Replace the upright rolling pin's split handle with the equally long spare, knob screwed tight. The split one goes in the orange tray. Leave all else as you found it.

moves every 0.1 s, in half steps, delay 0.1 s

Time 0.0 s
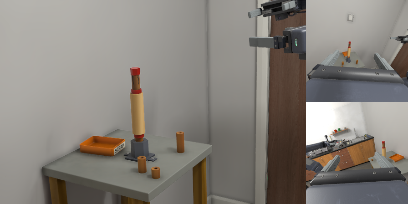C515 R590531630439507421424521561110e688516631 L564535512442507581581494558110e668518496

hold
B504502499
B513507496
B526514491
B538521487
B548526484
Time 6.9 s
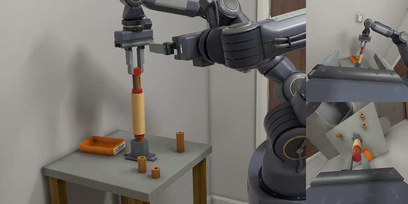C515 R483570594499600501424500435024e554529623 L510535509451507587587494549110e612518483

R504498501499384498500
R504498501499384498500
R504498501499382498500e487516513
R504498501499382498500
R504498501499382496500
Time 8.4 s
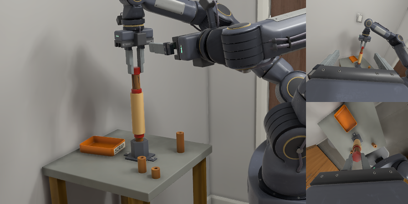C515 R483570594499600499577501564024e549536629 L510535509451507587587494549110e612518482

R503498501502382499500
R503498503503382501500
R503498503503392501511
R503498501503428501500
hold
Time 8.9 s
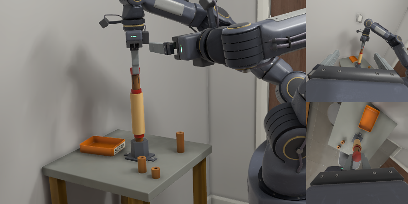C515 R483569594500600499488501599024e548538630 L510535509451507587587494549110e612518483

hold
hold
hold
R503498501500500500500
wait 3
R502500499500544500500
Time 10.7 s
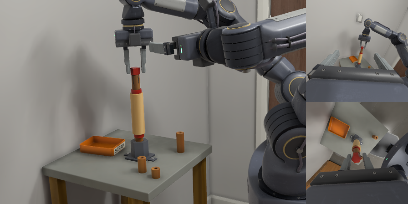C515 R483569594500600500600500503035e552531625 L510535509451507587587494549110e612518482

R504498499500614500500
R503498501500612500500
R503498501500614500500
R503498501500612500500
R503500501500612500500
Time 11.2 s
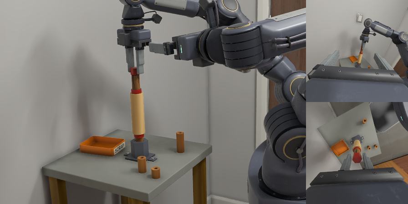C515 R483569594500600500556500417035e554529622 L510535509451507587587494549110e612518482

R502498499500612500500
R504498499500612500500e503494491
R503498501500612500500
R503498501500614500500
R503498501500612500500
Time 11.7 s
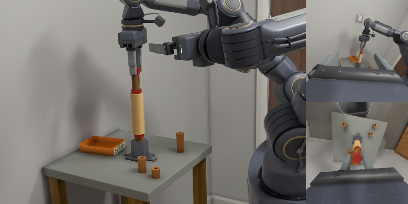C515 R483570594500600500460500408035e555526619 L510535509451507587587494549110e612518482

R503498501500614500500
R503498501500614500500
R502498499500612500500
R502498499500612500500
R503498501500606500500e506494492
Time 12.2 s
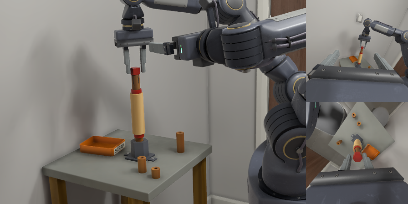C515 R483569594500600500403500474035e557524615 L510535509451507587587494549110e612518483

R503498501501568502500
hold
hold
R504498501500500500465
hold
hold
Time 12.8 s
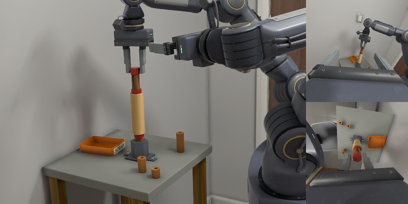C515 R483569594500600500406500534035e558523614 L510535509451507587587494549110e612518482

hold
hold
hold
R503500501500492500500
R503500501500452500500
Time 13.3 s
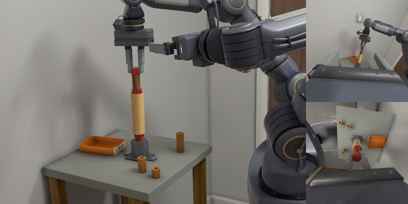C515 R483569594500600500406500534024e558523614 L510535509451507587587494549110e612518482

R503500501500410500500
R503500501500388500500
R503500501500386500500
R502500499500382500500
R502500499499384498500
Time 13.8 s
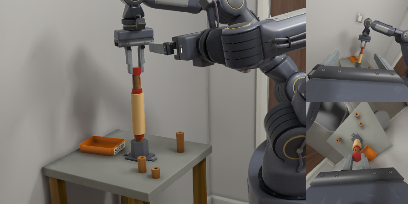C515 R483569594500600500407500462024e557524616 L510535509451507587587494549110e612518482

R503500501499382498500e489514518
R504500501499384498500
R504500501499384498500
R504500501499382498500
R504500501499382498500
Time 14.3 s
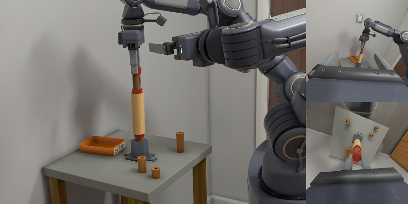C515 R483569594499600500496500400024e555527620 L510535509451507587587494549110e612518482

R504500501499382498500
R504500501501382497500e487516513
R504500501501384497500
R505500503501384497500
R505500503501384497500
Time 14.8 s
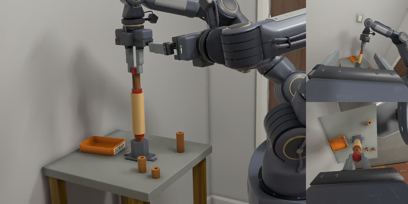C515 R483569594499600500585501447024e553529624 L510535509451507587587494549110e612518482

R505500503501382497500
R505500503501388497511
R505500503503430497500
R504500501503472497500
hold
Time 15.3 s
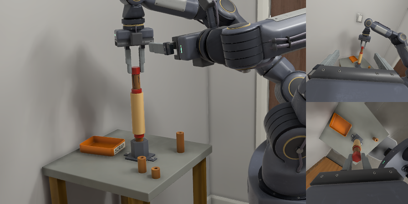C515 R483569594499600499597501526027e552531626 L510535509451507587587494550110e612518483

R502498499
R503498501500500500500
hold
hold
hold
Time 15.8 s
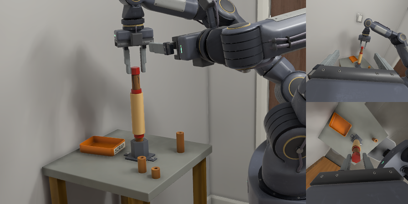C515 R483569594500600500596500528035e552532625 L510535509451507587587494549110e612518483

R503498501500548500500
R503498501500594500500e503496495
R502498499500614500500
R502498499500614500500
R502498499500618500500
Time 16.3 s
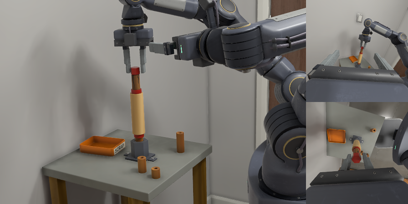C515 R483569594501600500594499467035e552531624 L510535509451507587587494549110e612518483

R503498501501620502500
R503498501500616500500
R503498501500618500500
R503498501500616500500e504494492
R504498499500616500500
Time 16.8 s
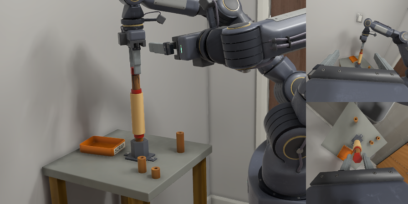C515 R483569594500600500518500402035e554528621 L510535509451507587587494549110e612518482

R503498501500618500500
R503498501500616500500
R503498501500618500500
R503500501500616500500
R502498499500616500500
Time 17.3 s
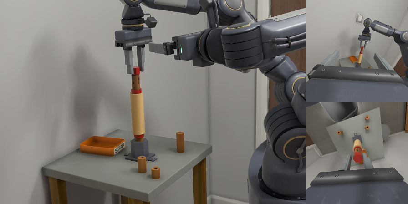C515 R483569594500600500424500435035e556526618 L510535509451507587587494549110e612518482

R502498499500618500500
R502498499501618502500e505494490
R503498501501618502500
R504498501500616500500
R503498501500610500500
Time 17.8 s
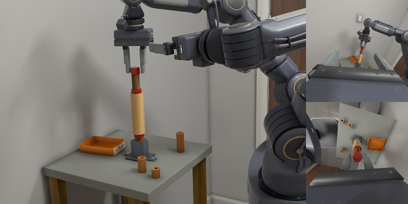C515 R483569594500600500406500535035e558524614 L510535509451507587587494549110e612518483

R503498501500568500500
R503498501500528500500
R503498501500506500500
R502500499500500500465
hold
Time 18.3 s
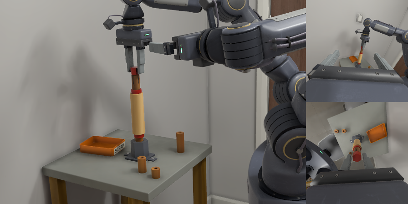C515 R483569594500600500428500570035e558523612 L510535509451507587587494549110e612518482

hold
R503498501
hold
hold
R503498501500492500500
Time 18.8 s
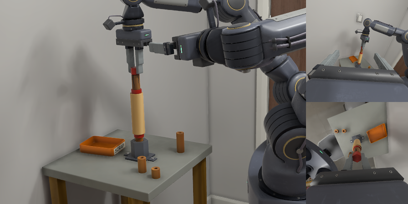C515 R483569594500600500428500569024e558523612 L510535509451507587587494549110e612518482

R503498501500454500500
R503498501501412502500
R504498501500390500500
R504498501500384500500
R503498501498382501500
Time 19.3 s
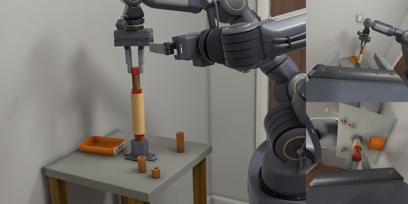C515 R483569594500600500403500524024e558524614 L510535509451507587587494549110e612518483

R503498501498382501500e490510522
R504498499499384498500
R504498499499384498500
R504498499499382498500
R504498501499382498500
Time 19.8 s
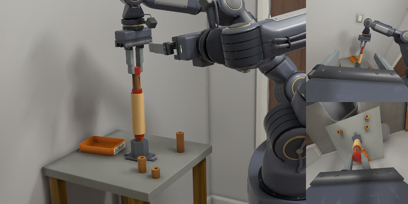C515 R483569594499600500439500421024e556526618 L510535509451507587587494549110e612518483

R504498501499384498500
R504498501499382498500
R504498501499382496500
R504498501501382497500e485516513
R505498503501382497500
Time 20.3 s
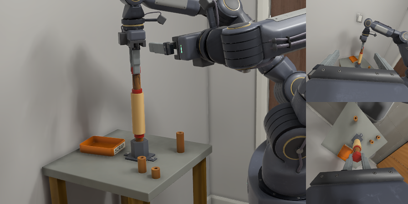C515 R483569594499600500537500407024e555527621 L510535509451507587587494549110e612518483

R505498503501382497500
R505498503501382497500
R504498501501382497500
R505498503503382497500
R505498503503384497500
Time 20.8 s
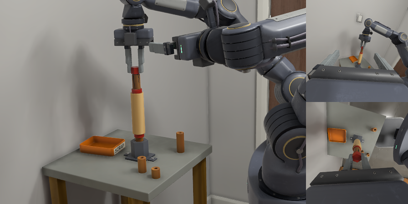C515 R483569594499600499599501485024e553530625 L510535509451507587587494549110e612518483

R505498503502380499500e485516511
R503498503502382499500
R503498503504382499500
R503498501504392499511
R503498501502428499500
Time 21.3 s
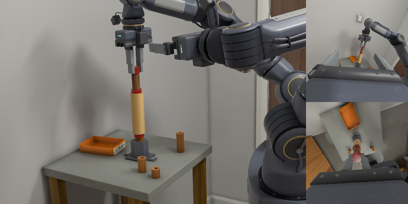C515 R483569594500600499562501579024e550534627 L510535509451507587587494550110e612518483

hold
hold
hold
R503498501
hold
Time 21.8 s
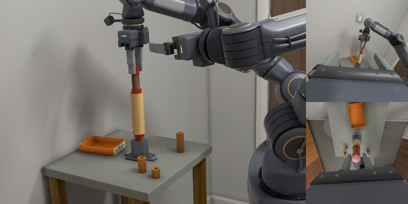C515 R483569594500600500544500590035e550534628 L510535509451507587587494549110e612518483

hold
hold
R502498499500544500500
R502498499500588500500
R504498499500612500500
R504498501502614499500e506492494
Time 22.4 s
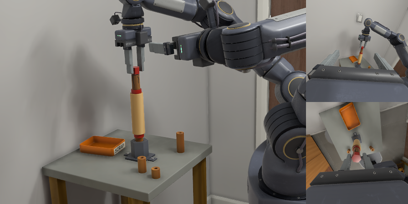C515 R483569594500600500575500566035e550533627 L510535509451507587587494549110e612518483

R503498501502614499500
R501500502500612500500
R503500501501612502500
R504498501500612500500
R502498499500614500500
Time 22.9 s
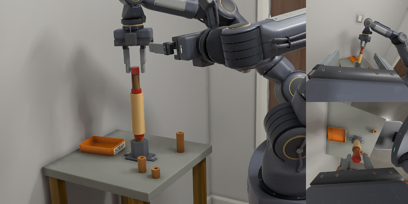C515 R483569594500600500596500472035e552531624 L510535509451507587587494549110e612518482

R501498502500614500500
R503498501500612500500e506494492
R504498501500614500500
R503498501500614500500
R502498499500614500500
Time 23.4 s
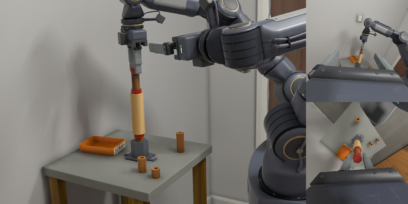C515 R483569594500600500537500407035e554528622 L510535509451507587587494549110e612518482

R502498499500612500500
R504498501500614500500
R504498501500612500500e506492494
R503498501500612500500
R502500499500612500500
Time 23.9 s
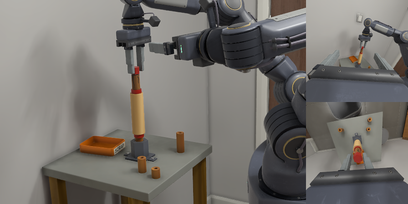C515 R483569594500600500433500426035e556526618 L510535509451507587587494549110e612518483

R502498499501612502500
R503498501500614500500
R503498501500612500500
R503498501500614500500
R502498499500614500500e505496488
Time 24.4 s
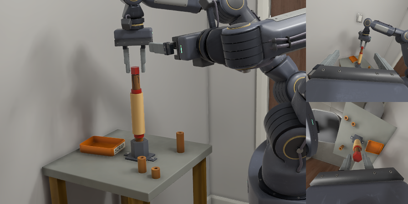C515 R483569594500600500401500517035e557524615 L510535509451507587587494549110e612518482

R503498501500610500500
R503498501500606500500
R503498501500566500500
R502498499500528500500
hold
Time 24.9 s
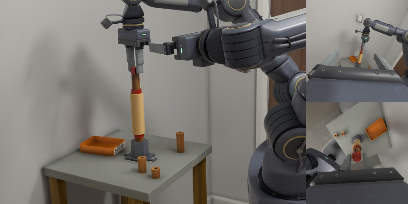C515 R483569594500600500443500582035e558523611 L510535509451507587587494549110e612518482

R503498501501500502465
hold
hold
hold
hold
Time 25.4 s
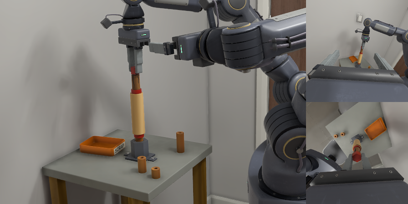C515 R483569594499600500444500583025e559522611 L510535509451507587587494549110e612518483

hold
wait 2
R503500501500454500500
R503500501500410500500
R504500501500388500500
R504498501500388500500
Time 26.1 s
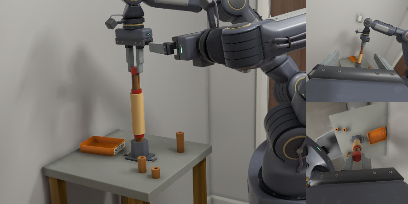C515 R483569594499600500416500554024e558523612 L510535509451507587587494549110e612518482

R504500501500386500500e490510520
R502500499499386498500
R503500501499386498500
R504500501499386498500
R504500501500386500500
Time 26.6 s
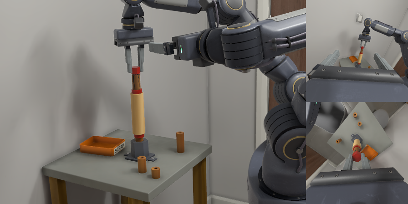C515 R483569594499600500405499467024e557525617 L510535509451507587587494549110e612518483

R504500501501388497500
R504500501501386497500
R504500501501388497500
R504500501501386497500
R504500501501388497500e488514514
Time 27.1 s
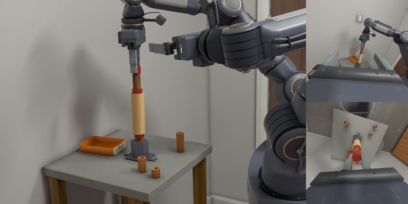C515 R483569594499600500479500402024e556527620 L510535509451507587587494549110e612518482

R505500503501386497500
R505500503501386497500
R505500503501388497500
R505500503501386497500
R503500503501386497500
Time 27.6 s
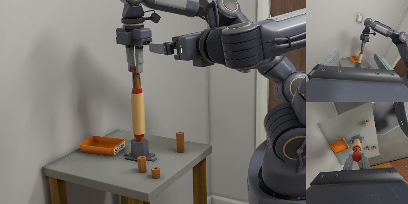C515 R483569594499600500578500437024e554529623 L510535509451507587587494549110e612518483

R503500501502388499500
R503500501500388500500e491514511
R504498501500386500500
R502498499500388500500
R502498499498386501500
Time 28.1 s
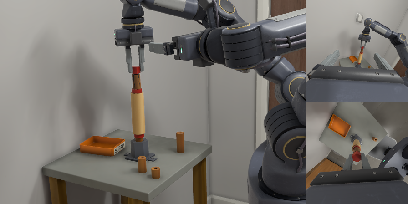C515 R483568594500600501595499532024e551532625 L510535509451507587587494549110e612518483

R502498499498386501500
R503498501500388500500
R503498501501388502500e489514512
R503498501500394500500
R503496501500432500500
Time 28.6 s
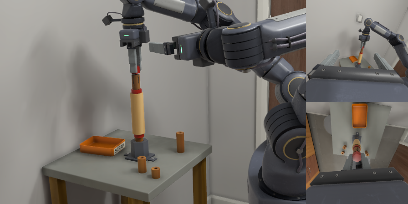C515 R483568594500600500524500597024e549535627 L510535509451507587587494549110e612518483

R502492499500472500500
hold
hold
hold
R503484501499502503500 L496508520493502498460
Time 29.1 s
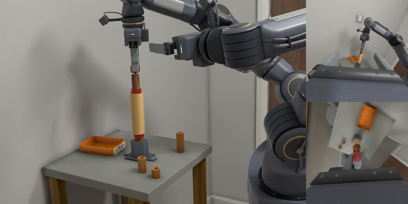C515 R483568594500600500503500600024e549536627 L510535509451507587587494549110e612518483

R503470501499504504500 L489518544486504496460
R500458506499510511500 L479530572477508493460
R499456515502516518500 L473538591470510491500
R499462542502520525500 L468544603467512490500
R500474571502520527500 L468544603465512490500
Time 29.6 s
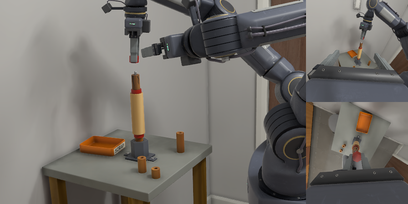C515 R482559596490600501511500599024e551533627 L505542525457526587589497545110e608516482

R501486588500522525500 L468544603465512490500
R500492592500522527500 L468544603465512488460
R502494592502522527500 L469544600467512488462
R502494590502522527500e568488547 L469542598467512490500
R500492592502524527500 L468544601465512490500
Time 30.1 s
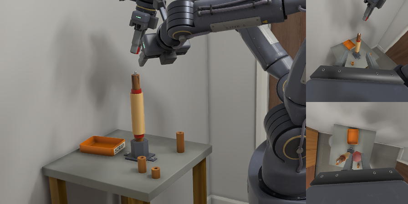C515 R482557619468595506530504595024e568527641 L496554551471555578594500534050e590512480

R500494590502522527500 L468542601465512490500
R501492582502520525500 L467542599465510490500
R503494568500518521500 L469542594468510492500
R504494551501514515500 L474540582474508492500
R503496535501508510500 L480536569481506494500
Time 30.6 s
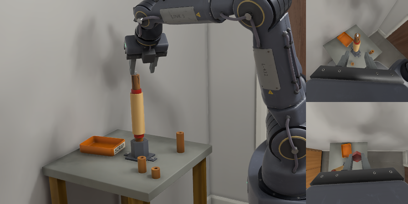C515 R482555640451586515545511588024e584524648 L488566576485578560597500524048e554514482

R503496516 L484534556489504497500
R503498503 L487532550
L490534547
L489534545
L493528538
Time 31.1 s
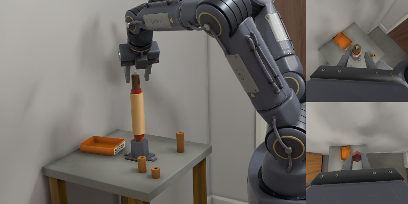C515 R482555643448584516547512588024e587523649 L484575591488583555598499522048e537518494

L495520529
L499512515
hold
L502498499
hold
hold
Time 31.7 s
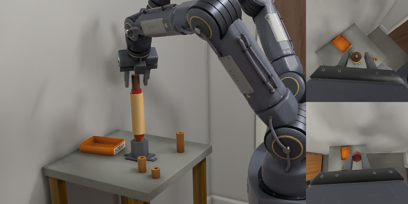C515 R482555643449584516547512588024e587523649 L483579596488582555598500522048e532520499

hold
hold
hold
R501498497 L503496497
R501498496
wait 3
L501498496500500500486
L501498496500500500460
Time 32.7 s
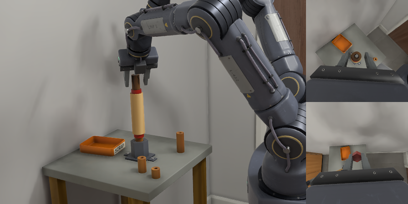C515 R482555643449584516547512588024e587523649 L483579596488582555598500522048e533520499

L501498496500500500460
L501500497501500502460
L501498497501500502460
L502498499500500500471
hold
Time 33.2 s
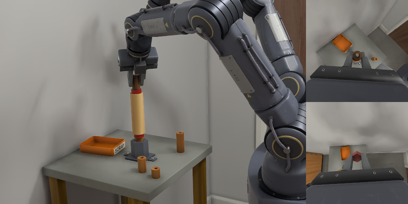C515 R482555643449584516547512588024e587523649 L482578595487582555598500522024e533520498

L502496499
L501480497
L502458499
L502442499
L500434500
